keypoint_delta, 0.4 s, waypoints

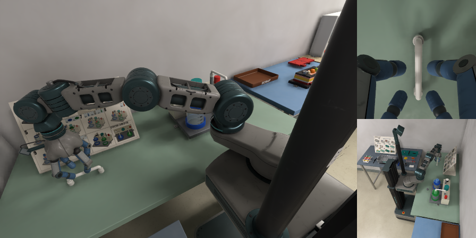R -403 465 384, 1 100 0, 33 0 95, 49, tips 0 -34 157, 34 0 157, 0 34 157, -34 0 157. Base. Camera 534, -5 59 81, 100 9 0

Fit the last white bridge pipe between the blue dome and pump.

R500510503501500507496501491t500505500i495500500m500496500r504500500 B500500500
